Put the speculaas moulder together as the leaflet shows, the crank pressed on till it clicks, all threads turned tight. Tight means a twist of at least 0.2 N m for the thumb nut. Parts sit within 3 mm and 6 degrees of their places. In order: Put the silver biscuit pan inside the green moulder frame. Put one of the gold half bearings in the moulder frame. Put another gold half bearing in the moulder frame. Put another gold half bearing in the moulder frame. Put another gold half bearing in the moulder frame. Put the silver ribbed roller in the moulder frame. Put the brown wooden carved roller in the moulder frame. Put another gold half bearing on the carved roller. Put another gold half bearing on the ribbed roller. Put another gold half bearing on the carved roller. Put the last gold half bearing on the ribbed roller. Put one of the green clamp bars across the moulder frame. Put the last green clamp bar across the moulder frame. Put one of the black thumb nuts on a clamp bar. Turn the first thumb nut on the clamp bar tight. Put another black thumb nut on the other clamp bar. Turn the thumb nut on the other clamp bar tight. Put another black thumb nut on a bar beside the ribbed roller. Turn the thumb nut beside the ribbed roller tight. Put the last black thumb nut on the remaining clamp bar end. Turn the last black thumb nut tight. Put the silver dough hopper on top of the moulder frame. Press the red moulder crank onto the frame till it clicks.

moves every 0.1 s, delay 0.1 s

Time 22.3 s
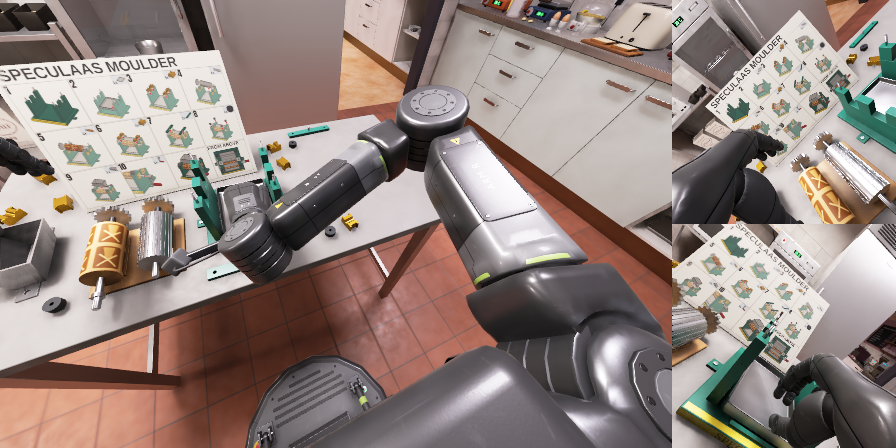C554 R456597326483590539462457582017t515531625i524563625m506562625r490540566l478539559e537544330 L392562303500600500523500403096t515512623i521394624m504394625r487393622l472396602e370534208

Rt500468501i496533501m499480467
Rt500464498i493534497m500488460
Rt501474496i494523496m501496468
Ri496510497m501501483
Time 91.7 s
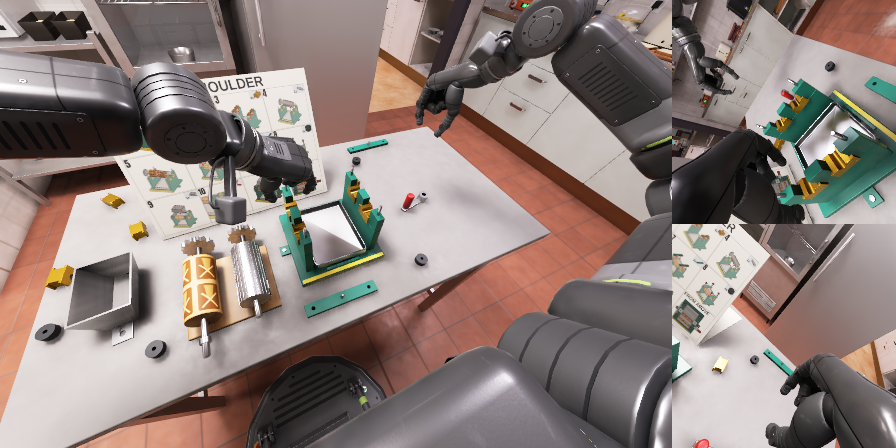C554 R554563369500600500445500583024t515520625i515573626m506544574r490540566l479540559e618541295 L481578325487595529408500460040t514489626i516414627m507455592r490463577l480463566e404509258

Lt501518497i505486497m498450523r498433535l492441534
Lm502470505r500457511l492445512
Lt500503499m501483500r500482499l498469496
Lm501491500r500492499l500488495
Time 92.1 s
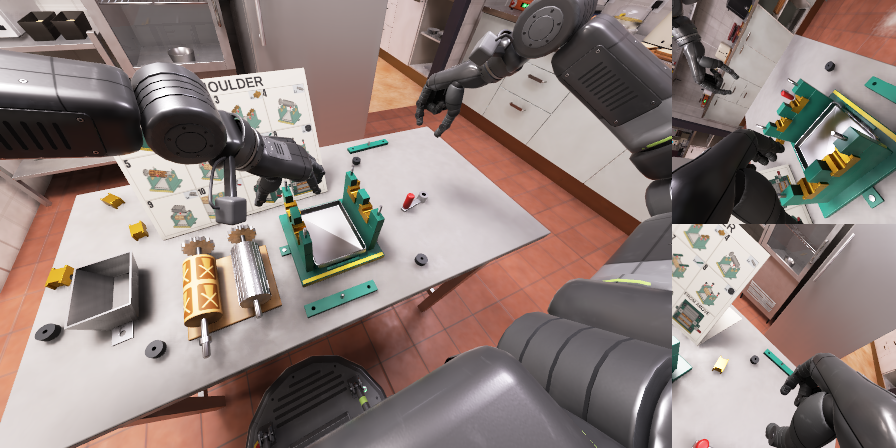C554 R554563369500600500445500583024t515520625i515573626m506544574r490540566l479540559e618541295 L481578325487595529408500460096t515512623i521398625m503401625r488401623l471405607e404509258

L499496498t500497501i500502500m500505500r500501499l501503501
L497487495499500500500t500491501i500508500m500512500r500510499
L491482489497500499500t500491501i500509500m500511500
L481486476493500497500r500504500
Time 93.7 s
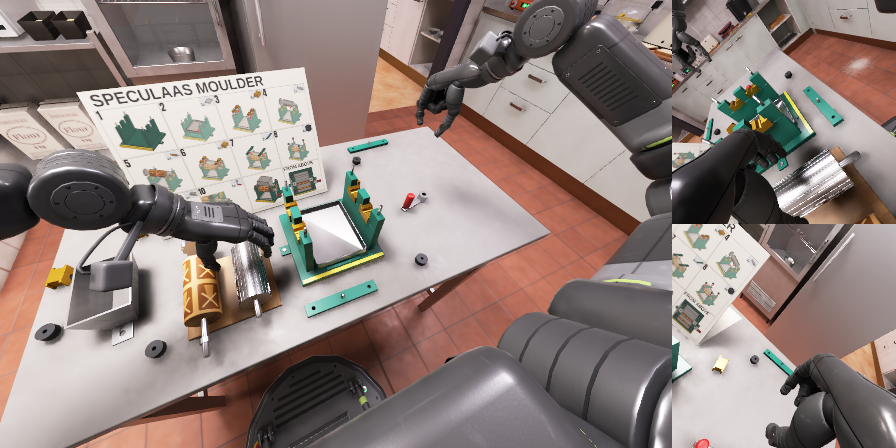C554 R554563369500600500445500584024t515520625i515573626m506544574r490540566l479540559e618541295 L461594299500600500408500460076t515499625i521408626m504408625r488407621l473409608e381527242

hold
L500507500t500497500i500503500m500503500r500503500l499500500
L500517500i500501500m500501500
L501523500t500499500i500501500m500502500
L500523500501501499500t500498500i500501500
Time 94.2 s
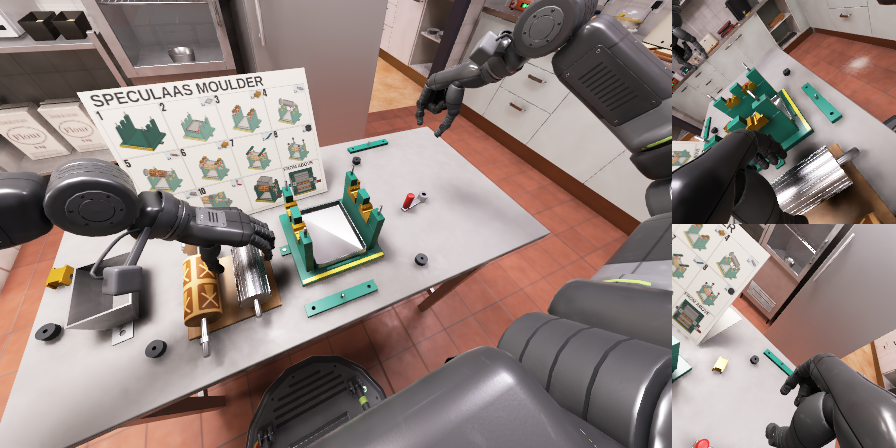C554 R554563369500600500445500583024t515520625i515573626m506544574r490540566l479540559e618541295 L461598299500600499408500460072t515496625i521409626m504409625r488409621l473411609e381528243

L500520500t500493500i500504500m500503500e501506505
L499516499t500499500i500501500m500501500e502503504
L500508498e502501503
Le500502501
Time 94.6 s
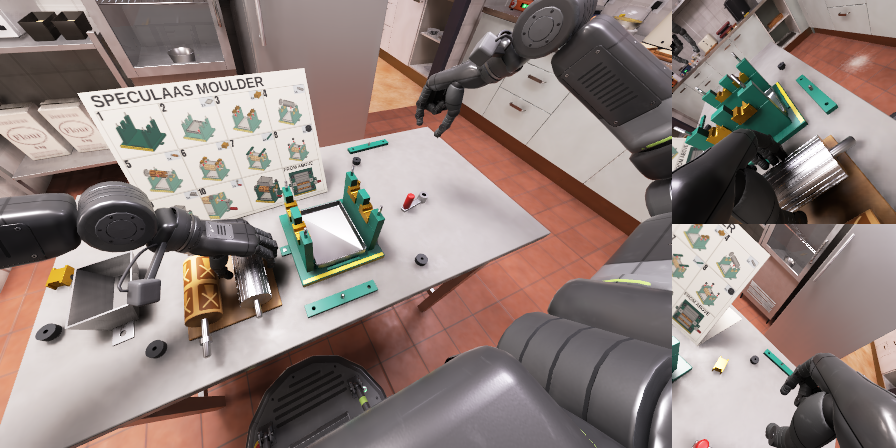C554 R554563369500600500445500583024t515520625i515573626m506544574r490540566l479540559e618541295 L461606299501600500408501461067t515493625i521412626m504411625r488410621l473411609e381532245

Lt500502500
hold
hold
Lt500497500i500504500m500505500r500505500l500503500
Ll500503500
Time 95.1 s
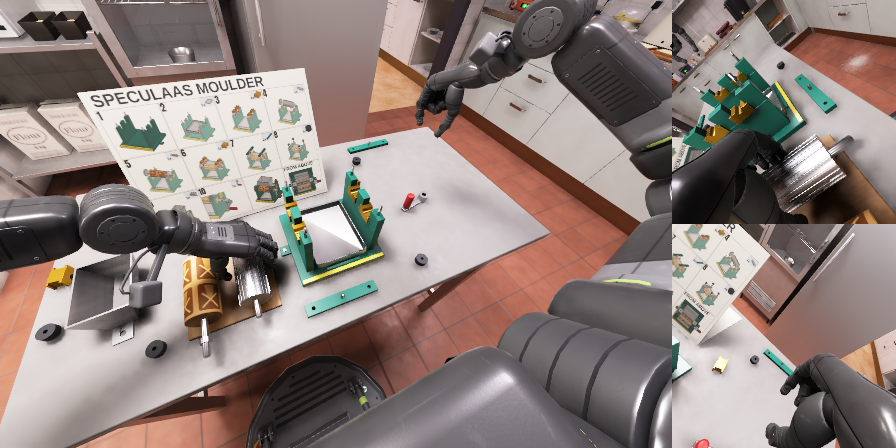C554 R554563369500600500445500584024t515520625i515573626m506544574r490540566l479540559e618541295 L461606299501600500408501461070t515495625i521411626m504411625r488410621l473411609e381532245

Lt500496500i500504500m500505500r500505500l500502500
Lt500497500i500504500m500505500r500505500l499498499
Lt500497500i500504500m500505500r500505500l499497498
Lt500497500i500504500m500505500r500505500l499495498
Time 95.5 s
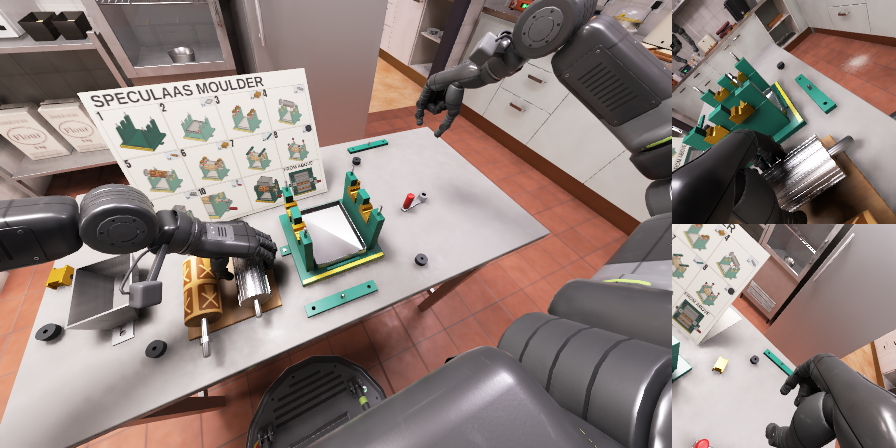C554 R554563369500600500445500583024t515520625i515573626m506544574r490540566l479540559e618541295 L461606299501600500408501461060t515492625i521416626m504417625r488416621l473418611e381532245

Lt500496500i500505500m500502500r500505500l499492498
Lt500496500i500505500m500500499r500505500
Lt500496500i500501500r500499500
Lt500493499i500504499m500503499r500501500
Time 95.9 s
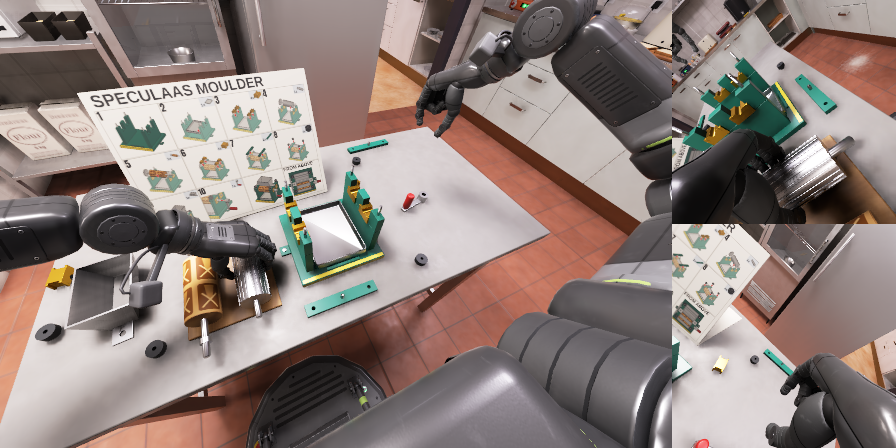C554 R554563369500600500445500583024t515520625i515573626m506544574r490540566l479540559e618541295 L461606299501600500408501461053t515489625i521420626m504420625r488421622l473412610e381532245

Lt502477496i500512498m500507499r500503500
Lt503464491i500520496m500511498r500505499l500501500
Lt503462490i500522496m500512498r500506499
Lt503461488i499523495m500514497r500507499l500502501
Li499523495l500503501
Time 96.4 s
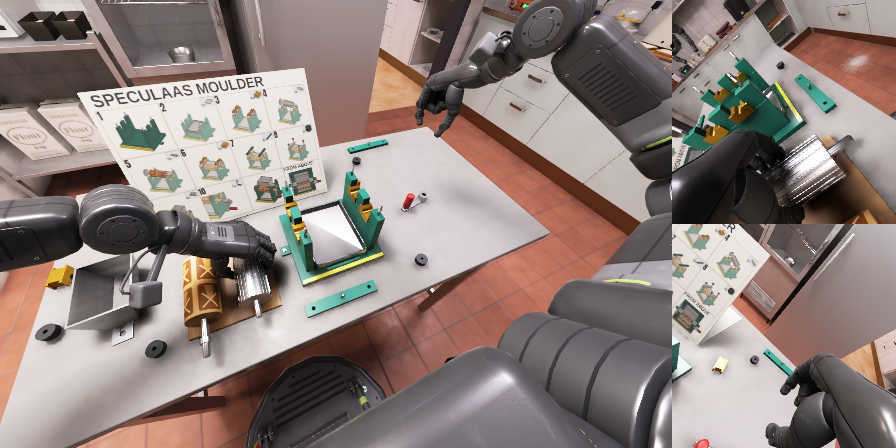C554 R554563369500600500445500583024t515520625i515573626m506544574r490540566l479540559e618541295 L461606299501600500408501461049t515485624i521421625m504421625r488420621l472411609e381532245

Ll500502501
hold
L499497499500499500500
L499487499500497500500l500499500
L499474499500495500500
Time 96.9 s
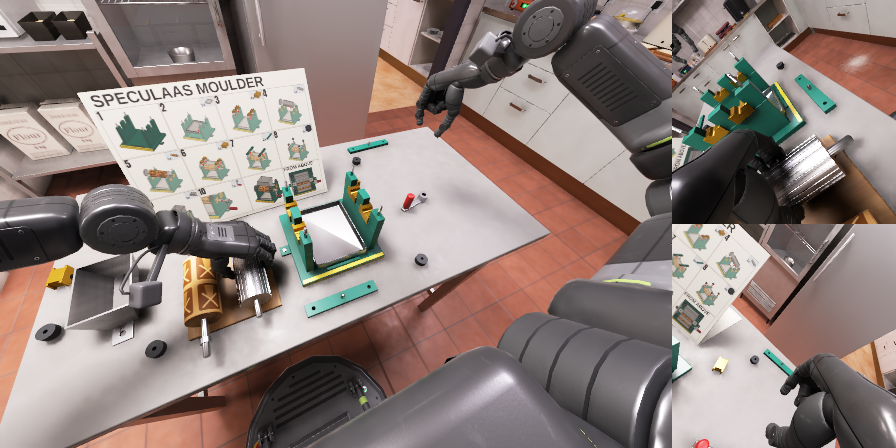C554 R554563369500600500445500583024t515520625i515573626m506544574r490540566l479540559e618541295 L461606299501600500408501461049t515485624i521421625m503421625r487421621l472413610e381532245

L500458500501494500500
L501447500501493500500
L503441501500491500500e505468487
L504442503500490500500e509467490
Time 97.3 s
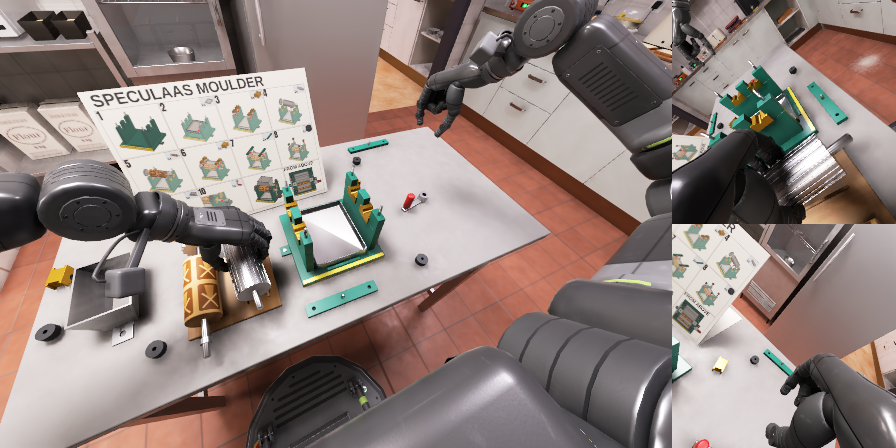C554 R554563369500600500445500583024t515520625i515573626m506544574r490540566l479540559e618541295 L461593299500600501411501454049t516485624i520421625m503421625r487421621l472413610e381525241

L509448508500488500500e514467496
L515454513500485500500t500461488m501513497r501506499e520466502
L517465515500480500500e526463504
L517476515500476500500e532458502
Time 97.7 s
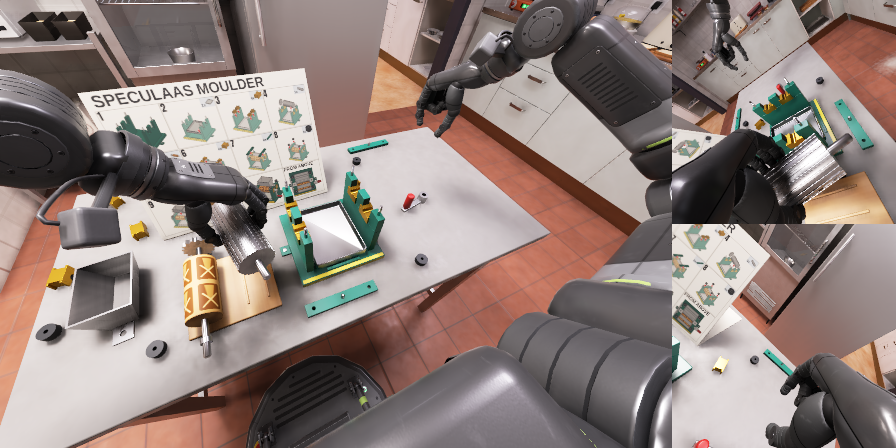C554 R554563369500600500445500583024t515520625i515573626m506544574r490540566l479540559e618541295 L465573303500600500420500440049t516485624i520421625m503422625r487422621l472413610e386512239

L517483515500473500500
L519486516501472500500
L521489518501472500500
L522492520501472500500e547476515
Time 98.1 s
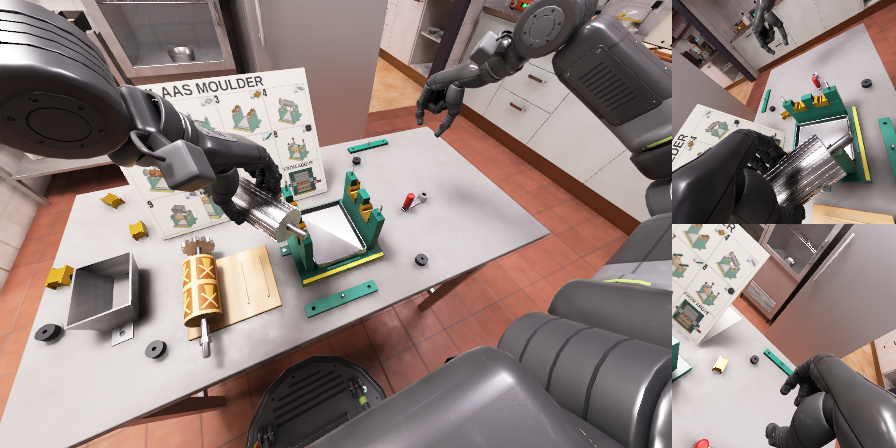C554 R554563369500600500445500583024t515520625i515573626m506544574r490540566l479540559e618541295 L472566309500600500446500416049t516485624i521421625m504421625r488421621l472413610e401495240

L524493522501472500500e543488522
L525494523501472500500e539498527
L525495523500472500500e539504530
L525495522500472499500e539508530
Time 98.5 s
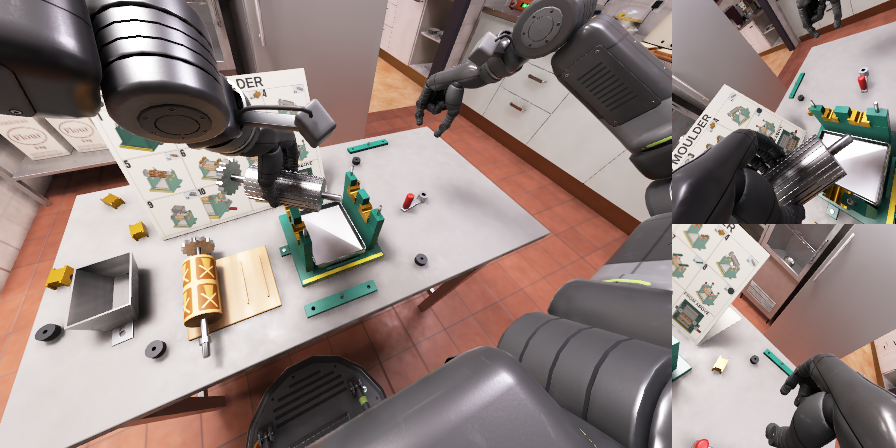C554 R554563369500600500445500584024t515520625i515573626m506544574r490540566l479540559e618541295 L481565319499600500482500402049t516485624i521421625m504421625r488421621l472413610e418489248

L524496521501472499500t499461488e542508527
L522498518501473500500e541512527
L519504515501476500500e535517526
L515510512500481500500e526522525
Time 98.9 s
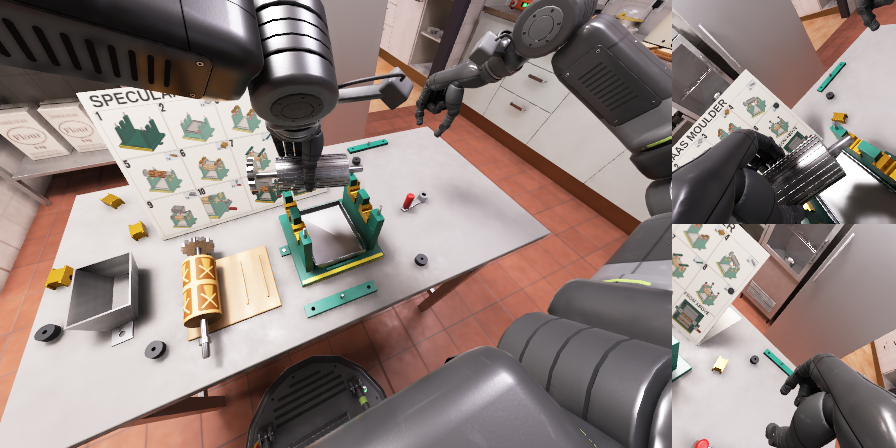C554 R554563369500600500445500583024t515520625i515573626m506544574r490540566l479540559e618541295 L491565328500600500521500402049t515485624i521421625m504421625r488421621l472413610e433492259

L510519509500489500500e515527525
L506524506e504530524
L503524502e497529520
L500518499501500500500e495524515
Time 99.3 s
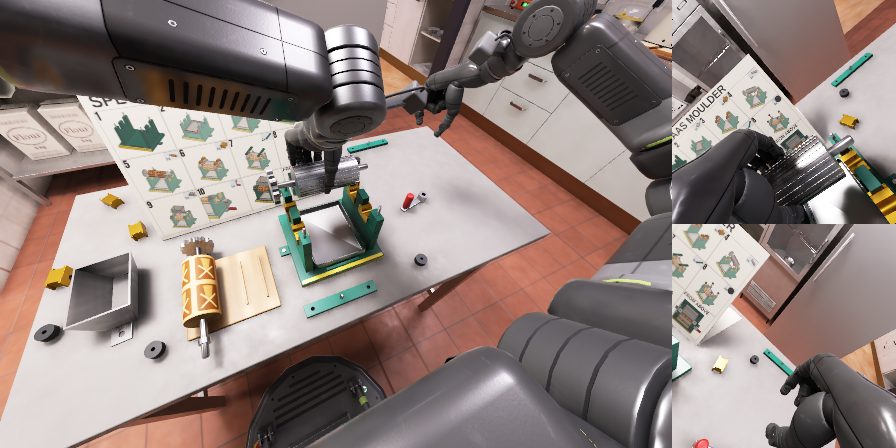C554 R554563369500600500445500584024t515520625i515573626m506544574r490540566l479540559e617540295 L496573332499600500538500408049t515485624i521421625m504421625r488421621l472413610e439502269

L499509498
hold
hold
hold
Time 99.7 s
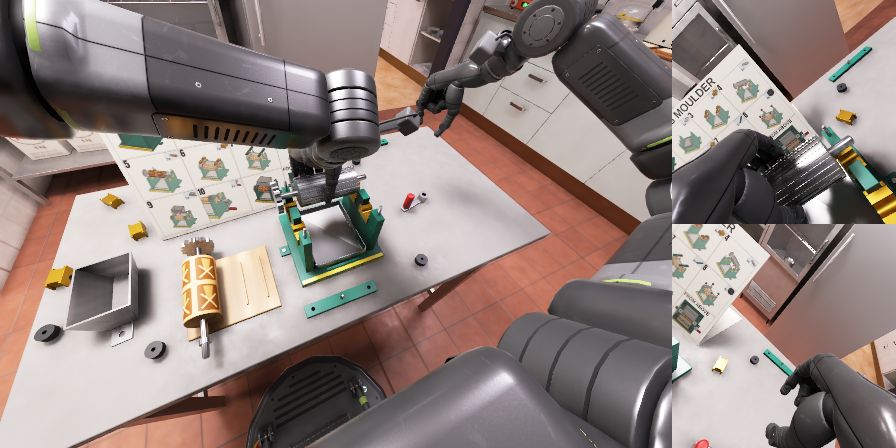C554 R554563369500600500445500583024t515520625i515573626m506544574r490540566l479540559e618540295 L496579332499600500538501408049t515485624i521421625m504421625r488421621l472413610e438508273

hold
L499499498500500499500e497506503
L499501498500500498500e494509504
L499501498
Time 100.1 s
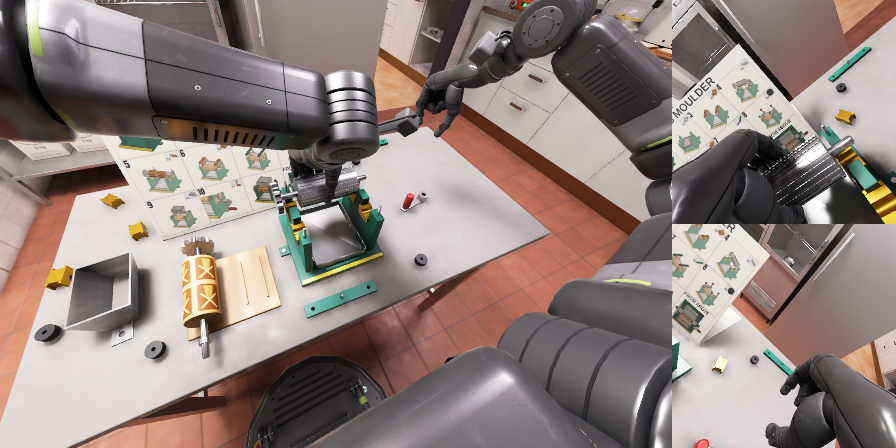C554 R554563369500600500445500583024t515520625i515573626m506544574r490540566l479540559e618541295 L496579332500600500538500408049t515485624i521421625m504421625r488421621l472413610e437509273

hold
hold
hold
hold
L499498498500501499500
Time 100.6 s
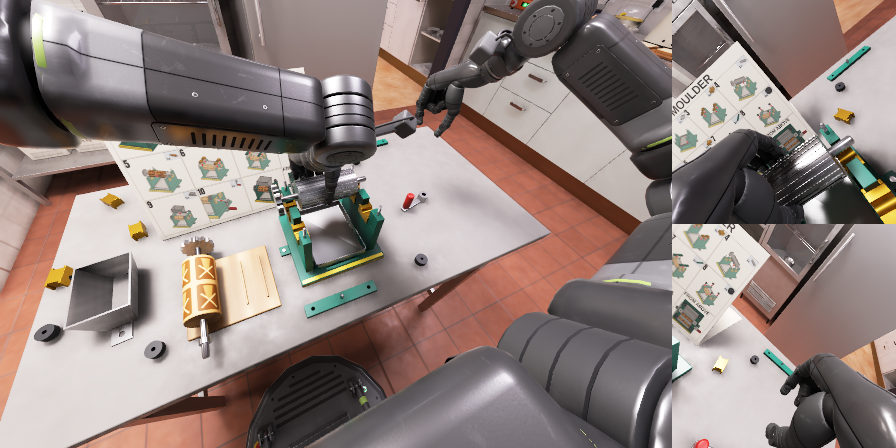C554 R554563369500600500445500583024t515520625i515573626m506544574r490540566l479540559e618540295 L496580332501600500538500408049t515485624i521421625m504421625r488421621l472413610e436511274

L499499498e496507503
L499501498e498510505
L499502499e499512506
L499502499e500512506
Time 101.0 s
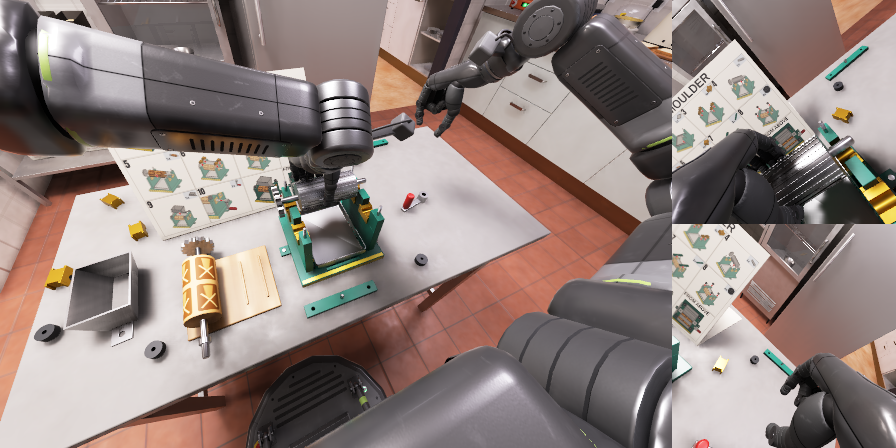C554 R554563369500600500445500584024t515520625i515573626m506544574r490540566l479540559e618540295 L496581332502600500538499407049t515485624i521421625m504421625r488421621l472413610e435513275

L499502498e499511505
L499502498e498512505
L499502498e499512505
L499502499e501511505
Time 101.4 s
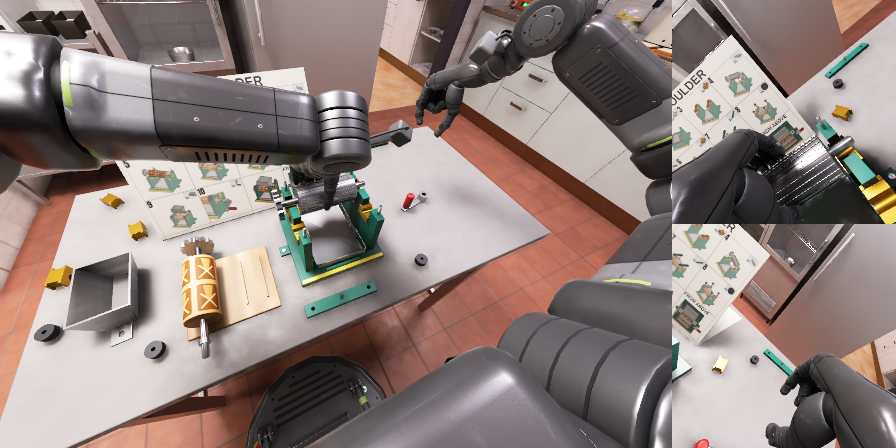C554 R554563369500600500445500583024t515520625i515573626m506544574r490540566l479540559e618541295 L496584332502600500538499407049t515485624i521421625m504421625r488421621l472413610e433518277

L500503498e500512505
L500502498e500511504
L500503498e499512504
L499502499e501511504
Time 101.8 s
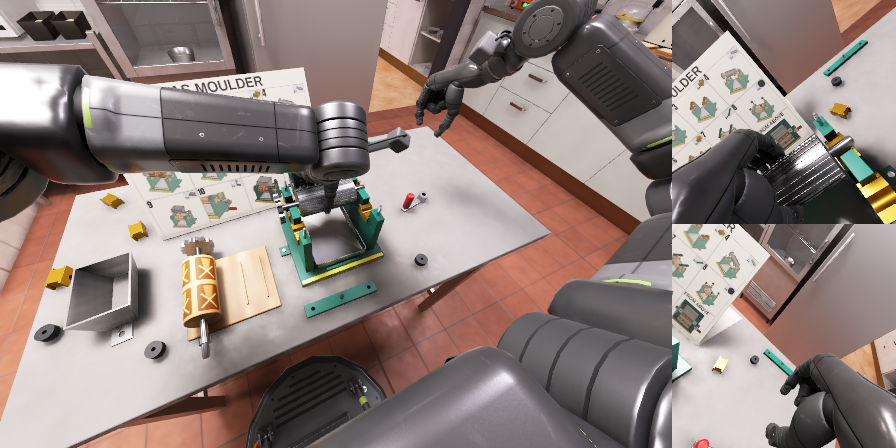C554 R554563369500600500445500583024t515520625i515573626m506544574r490540566l479540559e618540295 L496586332502600500538499407049t514485624i521421625m504421625r488421621l472413610e432522278

L499502499e499510503
L500500498e501509503
Le501506502
hold
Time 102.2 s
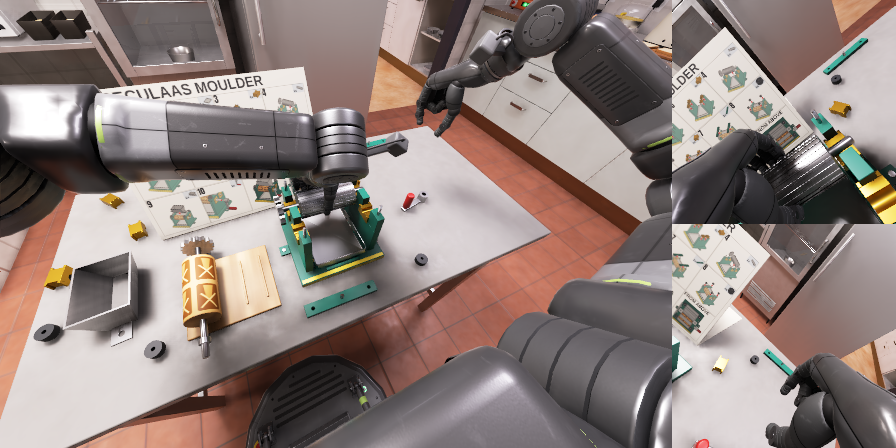C554 R554563369500600500445500584024t515520625i515573626m506544574r490540566l479540559e618541295 L496588332502600500538499407049t515485624i521421625m504421625r488421621l472413610e431527280

L499498499
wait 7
L499496499
hold
Lt501461488m501514496
hold
hold
hold
hold
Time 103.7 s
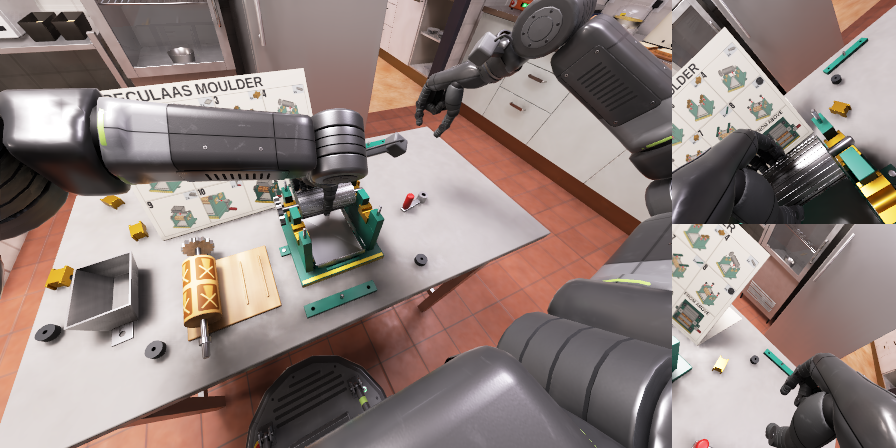C554 R554563369500600500445500583024t515520625i515573626m506544574r490540566l479540559e618540295 L496588332502600500538499407049t515486624i521422625m504422625r488421621l472413610e431528280

hold
Lt501463490i500521496r500506499
L500499498t500481497i500510499m500506499r500503500
Lt500500499i499500500m500500501r500499500
Lt500501500i500499500m500499500
Lt500501500i500498500m500498500r500498500l500498499
Lt500501500i500498500m500498499r500498500l500497499
Lt500502500i500497500m500497500r500497500l500496499
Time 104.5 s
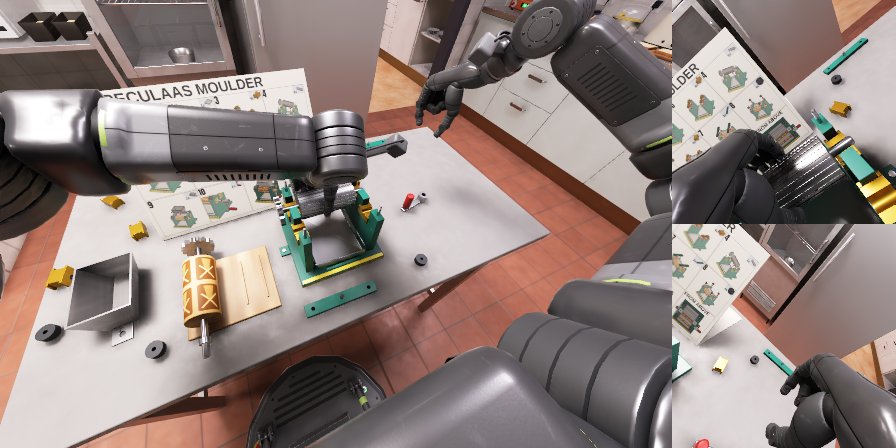C554 R554563369500600500445500583024t515520625i515573626m506544574r490540566l479540559e618541295 L496588332502600500538499407054t515488624i521419625m504419625r488419622l473413610e431528280

Lt500509500i500492500m500492500r500492500l500492497
L499499499t500508500i500492500m500492500r500492500l500491497
Lt500504500i500496500m500496500r500496500l500493497
Lr500499500l500497499
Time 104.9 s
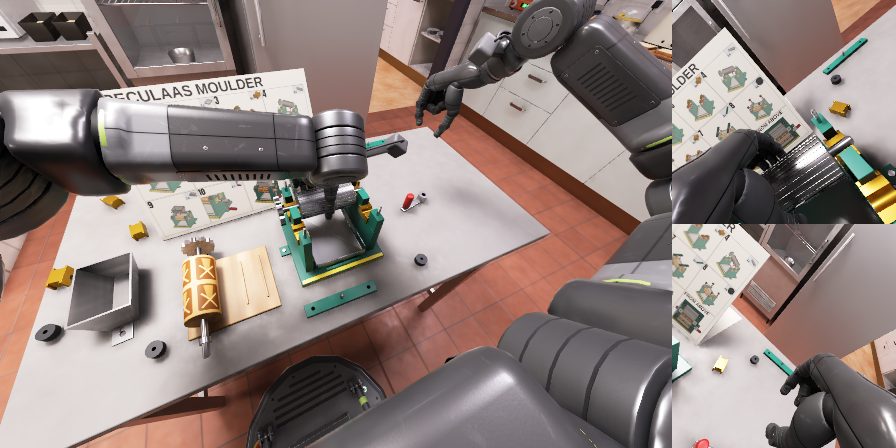C554 R554563369500600500445500584024t515520625i515573626m506544574r490540566l479540559e618541295 L496588332502600500538499407070t515496624i521411626m504411625r487411622l472404607e431528280

L499495499l500499500e501503501
L500488498l500501500e501506502
L500480498l500502501e500503501
L499476498t500499500l500502501
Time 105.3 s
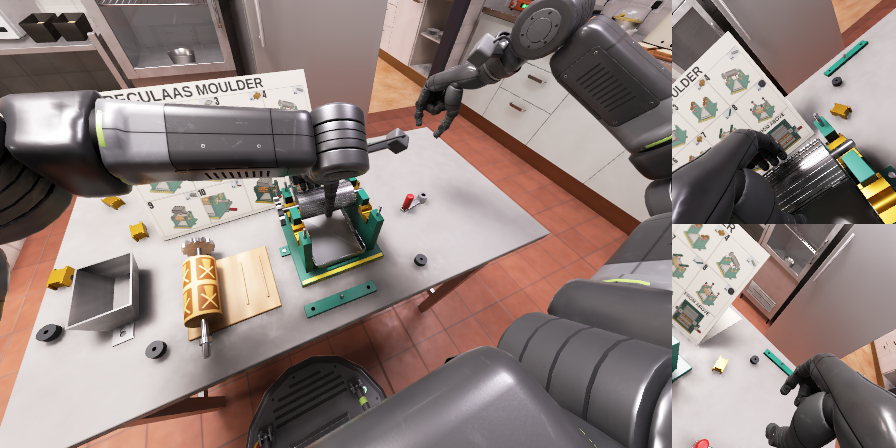C554 R554563369500600500445500583024t515520625i515573626m506544574r490540566l479540559e618540295 L496585332502600500538499407069t515495624i521411626m504412625r487411622l473406607e430529280

L499475499l499502501
L500479499l500503501
L500486499
hold
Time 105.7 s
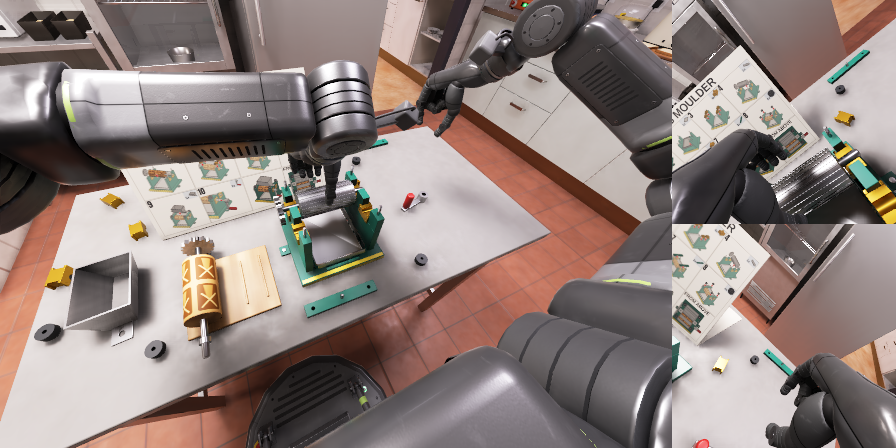C554 R554563369500600500445500583024t515520625i515573626m506544574r490540566l479540559e618540295 L496577332502600500538499407068t515495624i521411626m504412625r487411622l473409609e430526279

hold
hold
L499488498
L499477498
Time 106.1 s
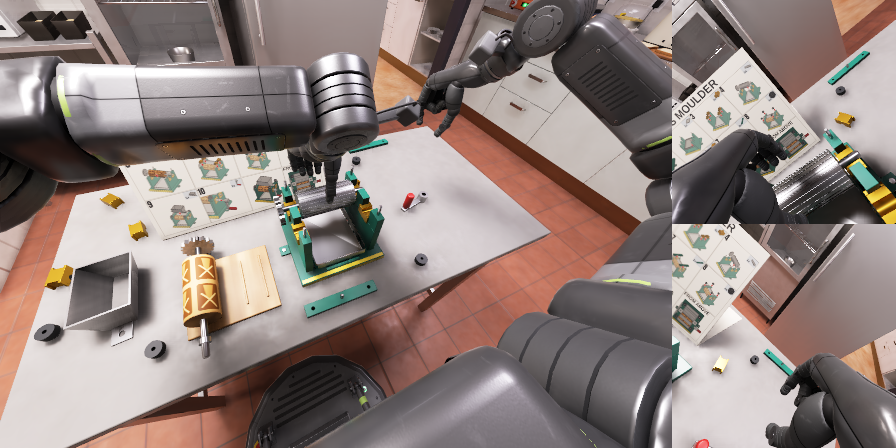C554 R554563369500600500445500584024t515520625i515573626m506544574r490540566l479540559e618540295 L496576332502600500538499407068t515495624i521411626m504412625r487411622l473410609e430525279

L499472499
L499477499
L500486499
hold
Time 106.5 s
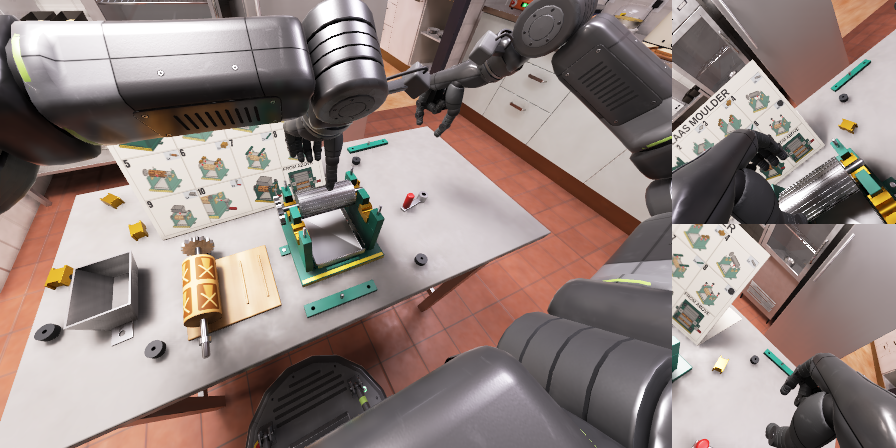C554 R554563369500600500445500583024t515520625i515573626m506544574r490540566l479540559e618540295 L496566332502600500538499407068t515495624i521411626m504412625r487411622l473410609e431522278

hold
hold
L499498498 B497498500
B488491500
B475481500
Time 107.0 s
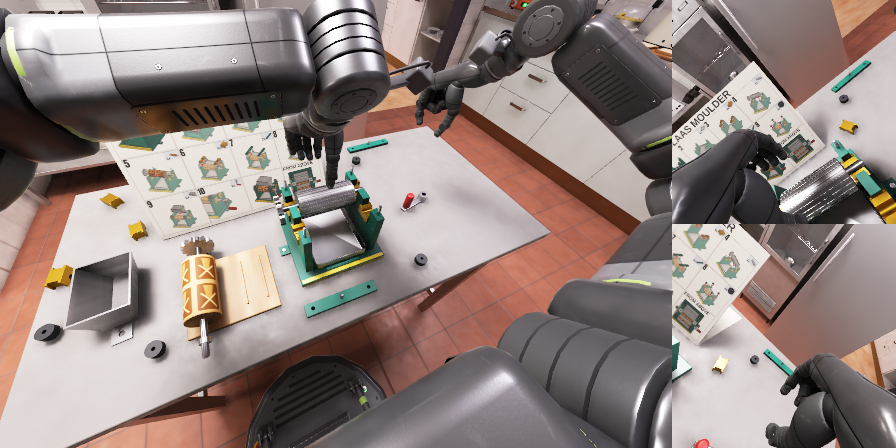C554 R554563369500600500445500584024t515520625i515573626m506544574r490540566l479540559e618540295 L496566332502600500538499407068t515495624i521411626m504412625r487411622l473410609e431521277

B464473500
B458469500
B458469500
B463472499
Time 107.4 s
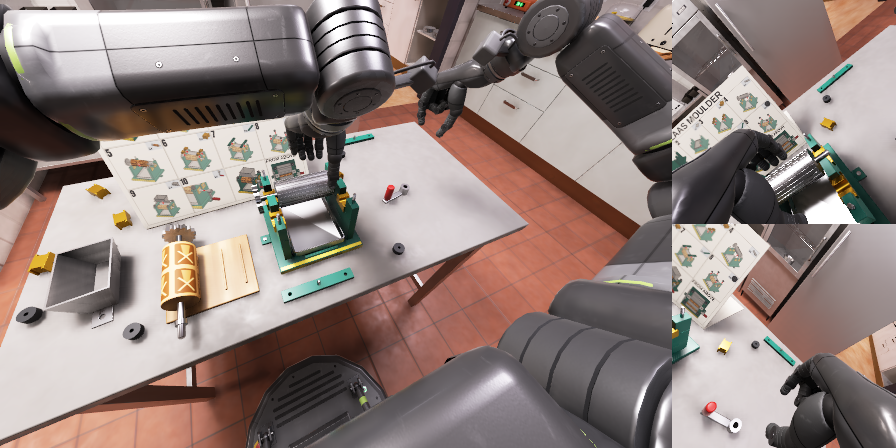C554 R555562368500600500445500584024t515520625i515573626m506544574r490540566l479540559e618541294 L497565332502600500538500407068t515495624i521411626m504412625r487411622l473410609e432521277

B471478500
B484488500
hold
hold
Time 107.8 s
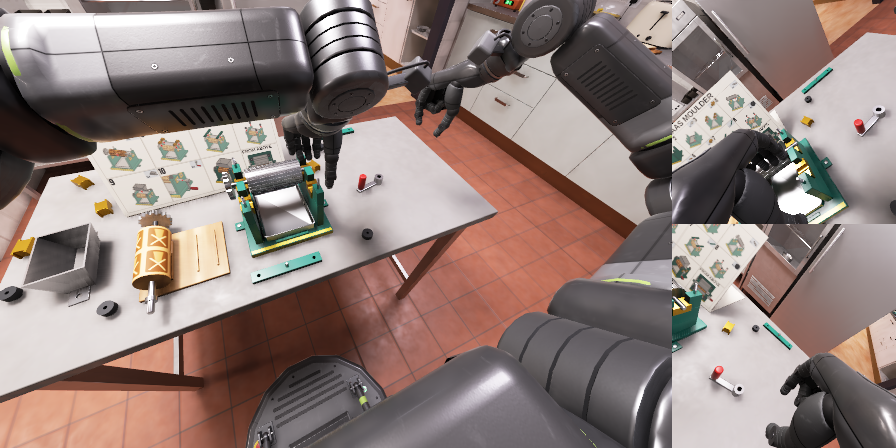C554 R553563369499600500445499583024t515520625i515573626m506544574r490540566l479540559e615540296 L495566332501600500538500407068t515495624i521411626m504412625r487411622l473410609e428521279

hold
hold
hold
hold
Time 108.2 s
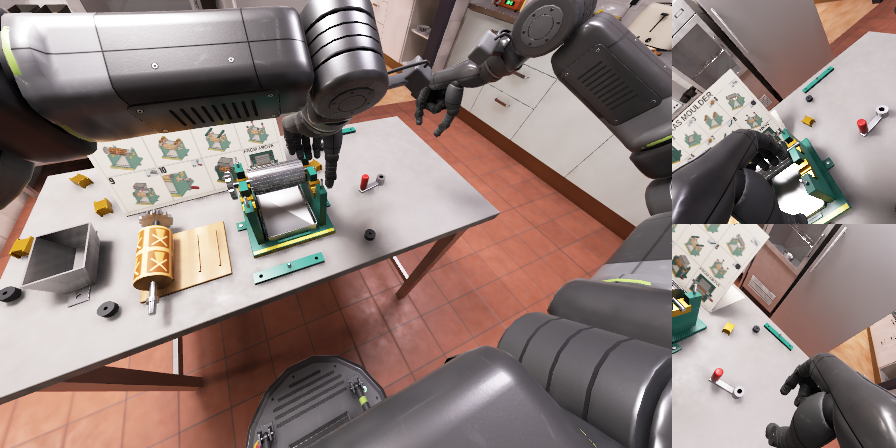C554 R554563369500600500445500583024t515520625i515573626m506544574r490540566l479540559e618540295 L496566332502600500538499407068t515495624i521411626m504412625r487411622l473410609e431521277

hold
hold
L487501495500506500500t500503500i500497500m500497500r500497500l500497499
L475503491500513500500
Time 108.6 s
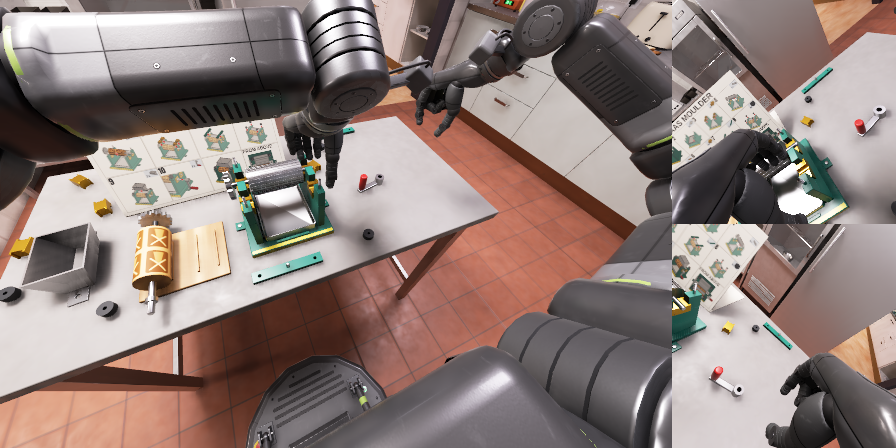C554 R554563369500600500445500583024t515520625i515573626m506544574r490540566l479540559e618540295 L496566332502600500538499407068t515495624i521411626m504412625r487411622l473410609e431521278

R500498498 L461505487500520500500t500503500m500497500r500497500
L453506484500523500500
L449507483500525500500e436516470
L448507483500526500500
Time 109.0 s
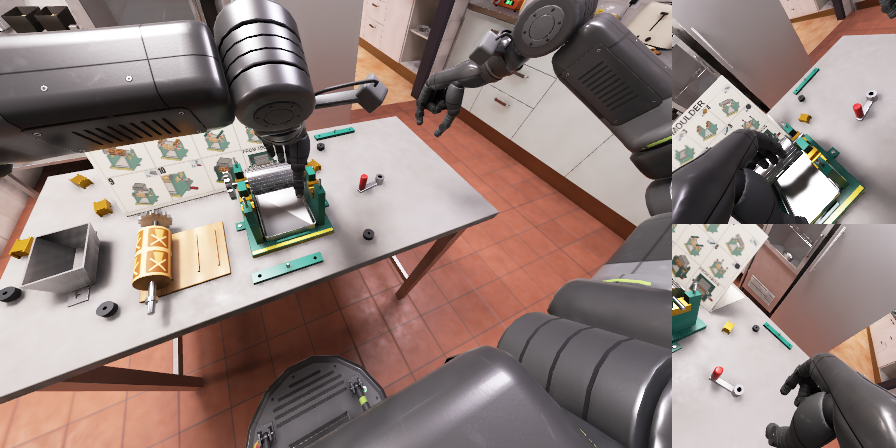C554 R554563369500600500445500583024t515520625i515573626m506544574r490540566l479540559e618540295 L483568328501600500514499401074t515498624i521409626m504408625r487408622l473407608e412525272

L449507483500527500500
L449507483500527500500
L449507484500526500500
L449508484500526500500
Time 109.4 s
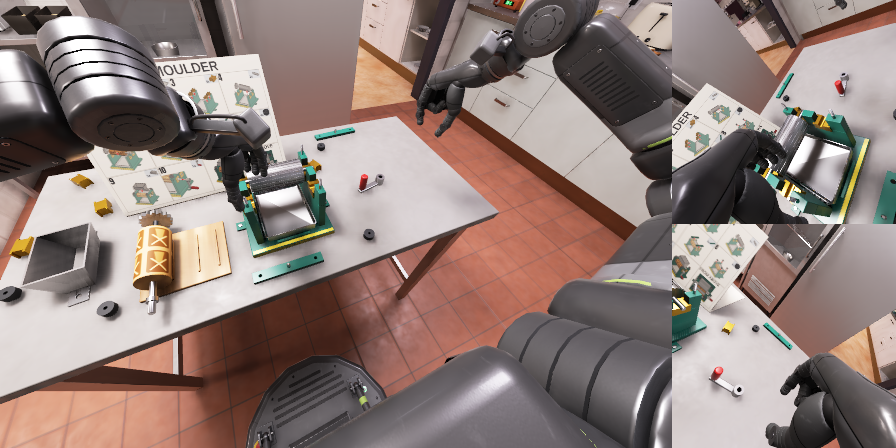C554 R554563369500600500445500583024t515520625i515573626m506544574r490540566l479540559e618541295 L462571321501600500477500403075t515498624i521409626m504408625r487408622l473407608e389534256

L449508483500526500500e470520458
L448507483500527500500e476519461
L448507484500527500500e481517465
L448508484500527501500
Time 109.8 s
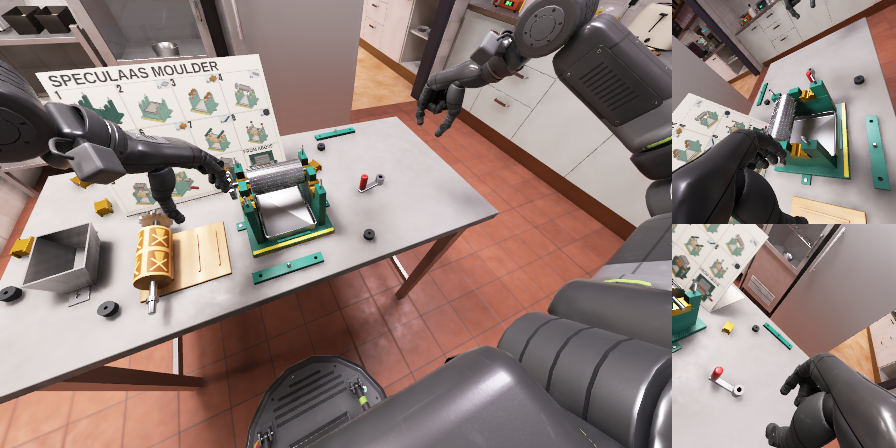C554 R555563369500600500445500583024t515520625i515573626m506544574r490540566l479540559e618541295 L442575315501600499444500417075t515498624i521409626m504408625r487408622l473407608e376543239

L448508484501527501500
L450508484501526500500
L457513485500524500500
L466519488500521501500
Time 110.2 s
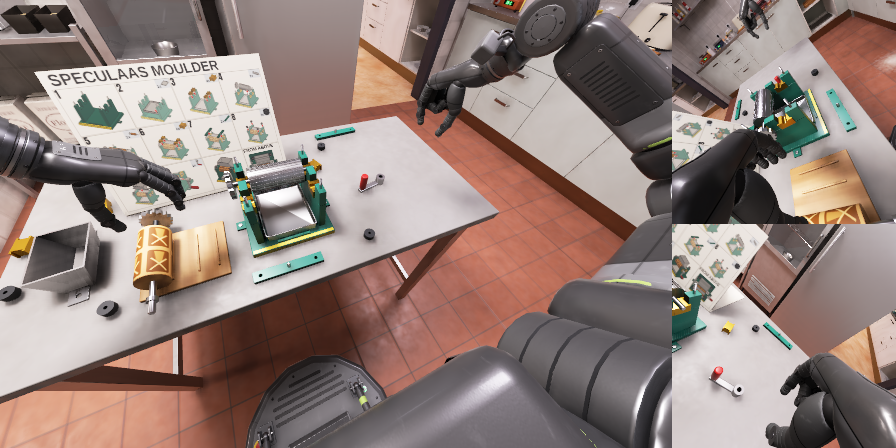C554 R555562369500600500445500583024t515520625i515573626m506544574r490540566l479540559e618541295 L421578309501600500418501443075t515498624i521409626m504408625r487408622l473407608e371550228

L477525492500513501500
L487528496e499508495
L495526498
L498521498
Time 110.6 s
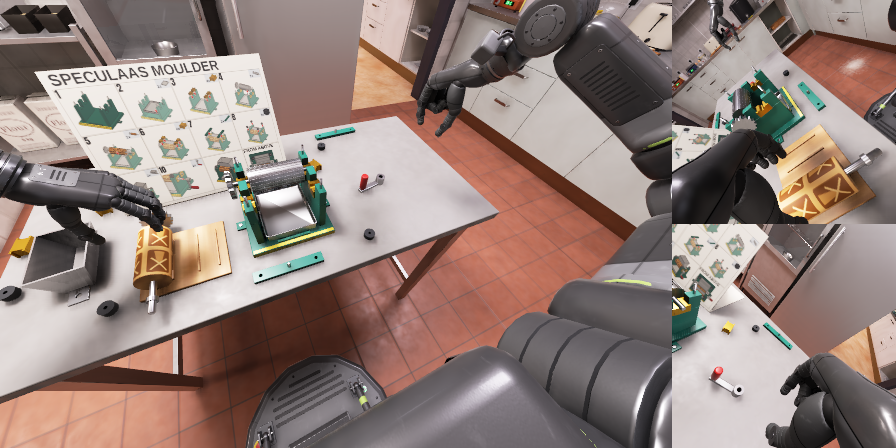C554 R555562369500600500445500584024t515520625i515573626m506544574r490540566l479540559e618541295 L411588306500600500408500460075t515498624i521409626m504408625r487408622l473407608e371554225

L500511498
L500504499
hold
L500499499
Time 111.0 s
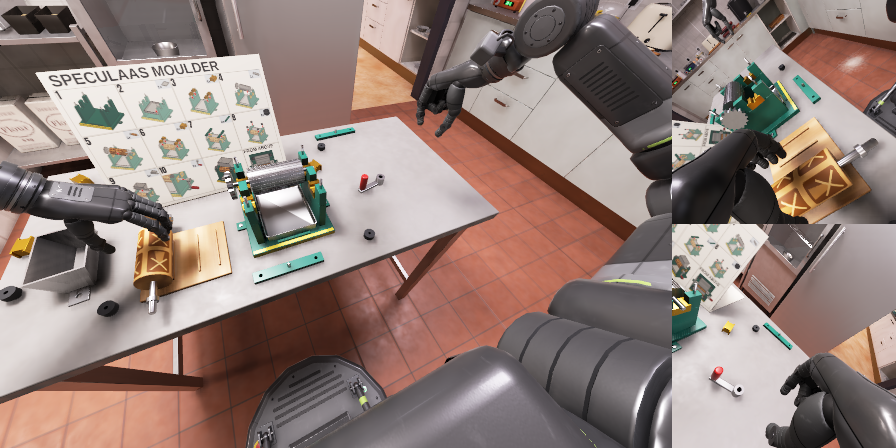C554 R555563369500600500445500583024t515520625i515573626m506544574r490540566l479540559e618541295 L411594305500600500408500460075t515498624i521409626m504408625r487408622l473407608e371556225

hold
L500503499t500499500r500503500l500502501
L501511500500501500500t501489500i500505500m500503500
L501518501t500498500i500501500m500502500r500502500l500501500
L501521501500501500500t500492500i500504500m500503500r500501500l500501500
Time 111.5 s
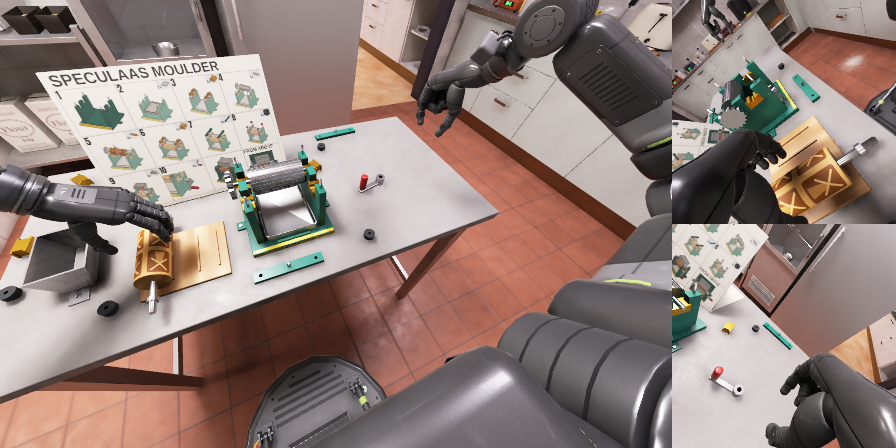C554 R555563369500600500445500583024t515520625i515573626m506544574r490540566l479540559e618541295 L411596306500600500408500460071t515495624i521410626m504409625r487410622l473408608e371557225

L500521500t500503500i501500500m500501500
L500517499t500503500
L500511499i500499500
hold
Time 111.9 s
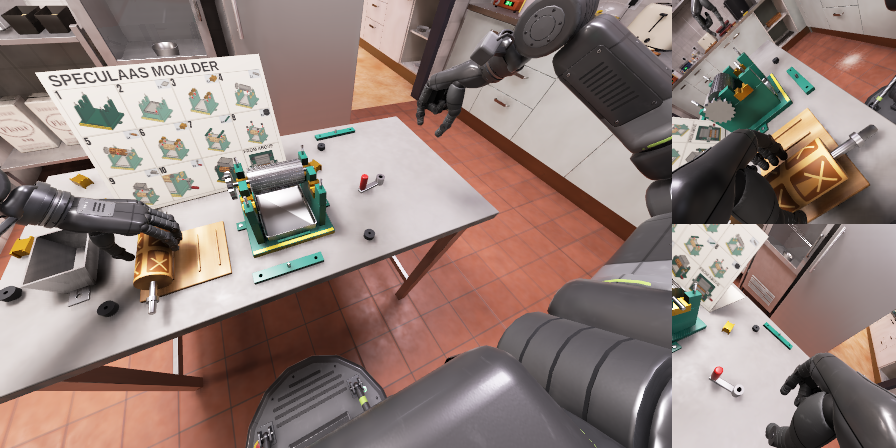C554 R555563369500600500445500583024t515520625i515573626m506544574r490540566l479540559e618541295 L411604306500600499408500461067t515493625i521412626m504411625r488411622l474413610e371561225

hold
hold
Lt500498500i500502500m500503500r500503500l499499500
Lt500496500i500504500m500505500r500505500l499501500
Lt500496500i500504500m500505500r500505500
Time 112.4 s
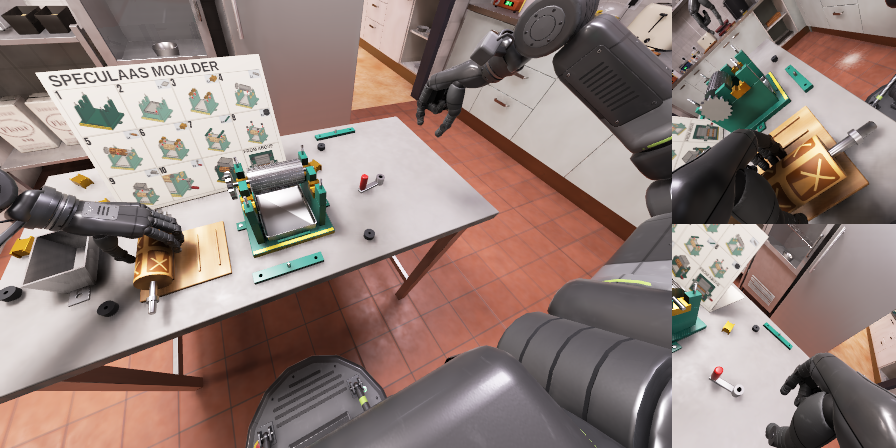C554 R555563369500600500445500583024t515520625i515573626m506544574r490540566l479540559e618541295 L411605306500600499408500461067t515494625i521413626m504413625r488412622l473413610e371561225

Lt500496500i500504500m500505500r500505500l500502499
Lt500496500i500504500m500505500r500505500l500503499
Lt500496500i500504500m500505500r500505500l500503500
Lt500496500i500505500m500499500r500501500l500505500
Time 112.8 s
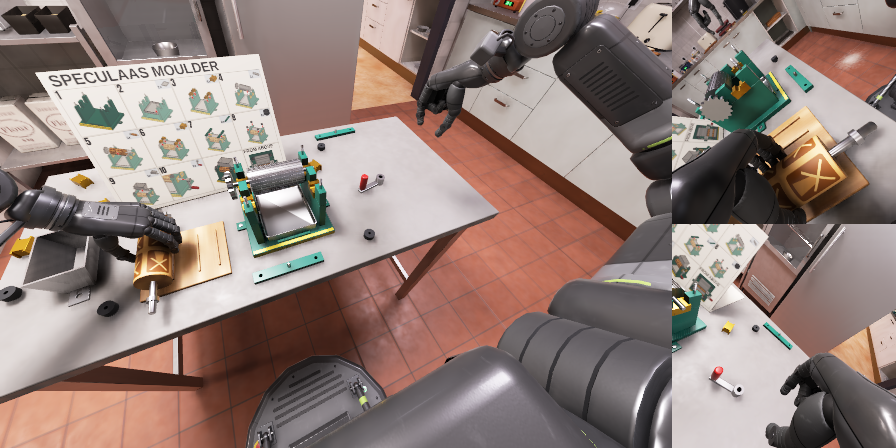C554 R555563369500600500445500583024t515520625i515573626m506544574r490540566l479540559e618541295 L411605306500600500408500461056t515489625i521418626m504418625r488418622l473416609e371561225

Lt500499500i501500500m500501500l500505500
Lt501485498i500507499m500505499r500502500
Lt502470494i500515498m500509498r500504499
Lt503460489i499521496m500512497r500506499
Lt503462489
Lt503460488i499523495m501515497r500506500l500503500
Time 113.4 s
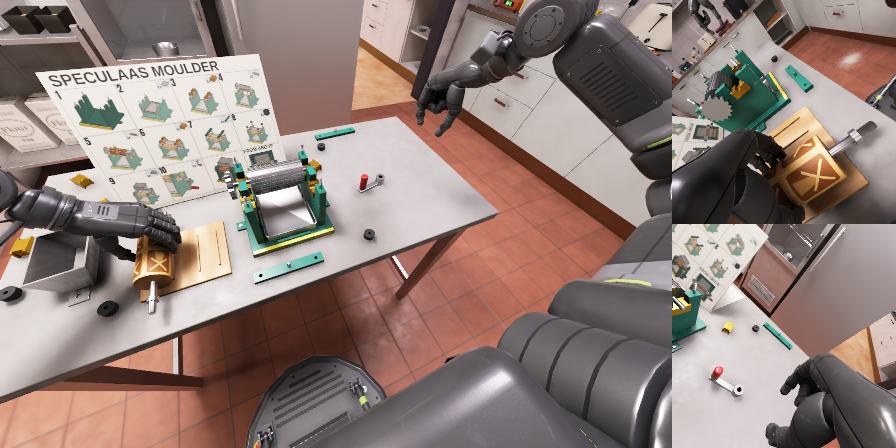C554 R555563369500600500445500583024t515520625i515573626m506544574r490540566l479540559e618541295 L411605306500600499408500461052t515486624i521419625m504419625r487419621l473421609e371561225

hold
Lr501507499
Li500523496m500514497
L499493499
L499482499501498500500
L501466500502497500500e498485498
L505452500502496500500e498479500
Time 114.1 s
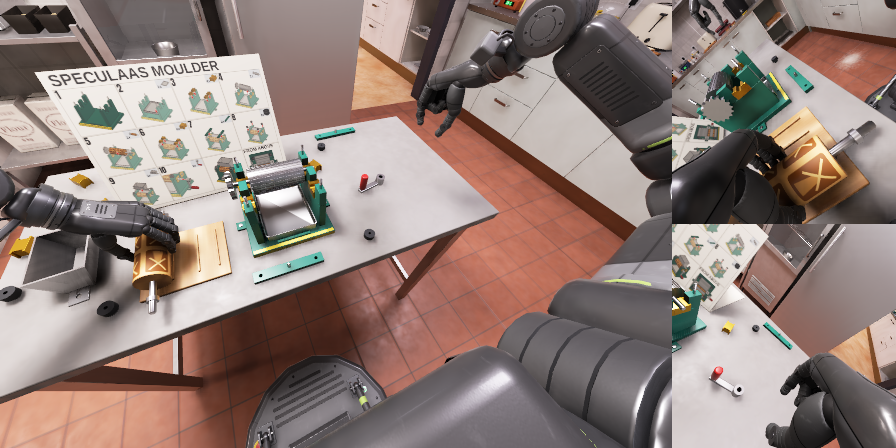C554 R555563369500600500445500583024t515520625i515573626m506544574r490540566l479540559e619541295 L411603306500600500408500460051t516486625i521420625m504420625r488420621l473424609e371561225

L511446502503493500500
L517449505505489499500
L522456509508484498500
L526464510511479497500
